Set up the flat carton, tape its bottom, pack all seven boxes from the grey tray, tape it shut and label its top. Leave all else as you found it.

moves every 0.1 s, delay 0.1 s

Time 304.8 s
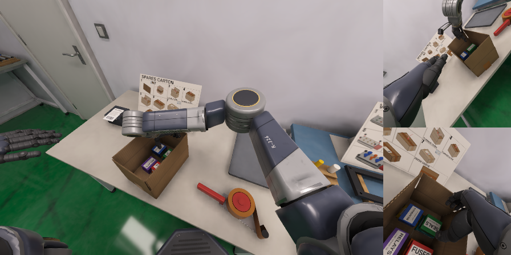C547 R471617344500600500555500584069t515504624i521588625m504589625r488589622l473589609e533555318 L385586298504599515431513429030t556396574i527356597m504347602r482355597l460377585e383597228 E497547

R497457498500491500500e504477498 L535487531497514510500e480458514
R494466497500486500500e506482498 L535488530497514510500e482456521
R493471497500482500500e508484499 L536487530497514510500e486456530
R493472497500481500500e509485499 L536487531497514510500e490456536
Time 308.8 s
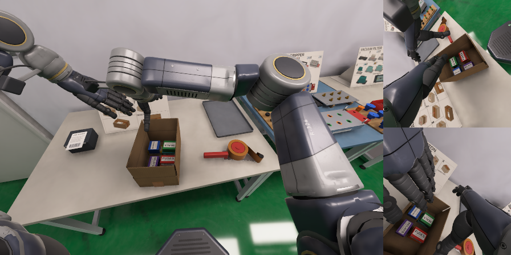C547 R464580342500600500495500600096t515464606i521630607m504630608r487630604l469625583e545536317 L423573334470595509407473477030t556396574i527356597m504347602r482355597l460377585e380554271 E497547

B498507492
hold
hold
hold
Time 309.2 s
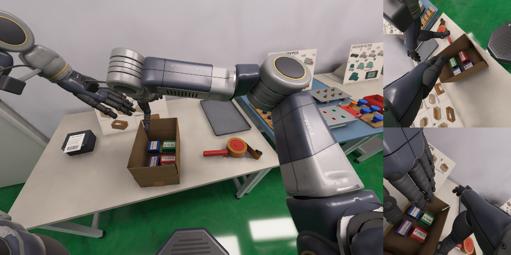C547 R464580342500600500495500600096t515464606i521630607m504630608r487630604l469625583e544536315 L423573334470595509407472477030t556396574i527356597m504347602r482355597l460377585e379554271 E497547

hold
hold
hold
hold
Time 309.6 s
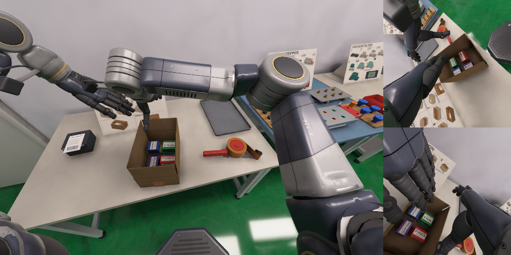C547 R463580342500600500495500600096t515464606i521630607m504630608r487630604l469625583e544536316 L423573334470595509407473477030t556396574i527356597m504347602r482355597l460377585e379554271 E497547

hold
hold
hold
R501503499e499505500 L501503498e500504501
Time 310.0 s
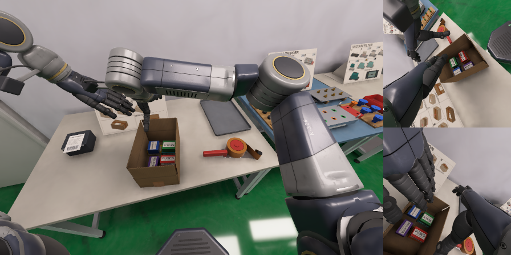C547 R463580342500600500495500600096t515464606i521630607m504630608r487630604l469625583e543535315 L423573334470595509407472477030t556396574i527356597m504347602r482355597l460377585e379554271 E497547

R501510499e499512500 L501510499e500511501
R501518499e499519500 L501518499e501519501
R501524499e500524501 L501523499e500524501
R501526499e500525501 L501526499e500525500
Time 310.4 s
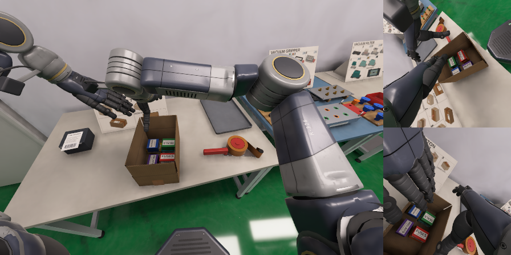C547 R463581342500600500495500600096t515464606i521630607m504630608r487630604l469625583e543534316 L423573334470595509407472477030t556396574i527356597m504347602r482355597l460377585e379553271 E497547

R501524499e500523501 L501524499e500524500
R501519499e500520500 L501519498e501520501
R502518499e500520500 L502518499e501519501
R502519499e500521500 L502519499e501521501
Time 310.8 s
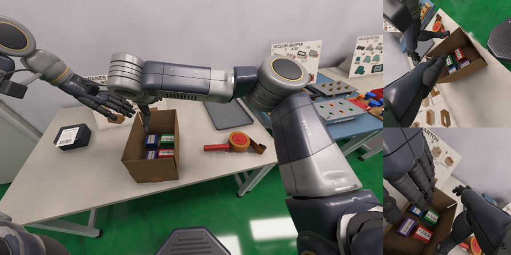C547 R463582342500600500495500600096t515464606i521630607m504630608r487630604l469625583e544535316 L423574334470595509407472477030t556396574i527356597m504347602r482355597l460377585e378554270 E497547

R501520499e499522500 L501520499e501522502
R501521499e499522500 L501520499e500522501
R501518499e499521500 L501518499e501519501
R501511499e499517499 L501512499e501514502
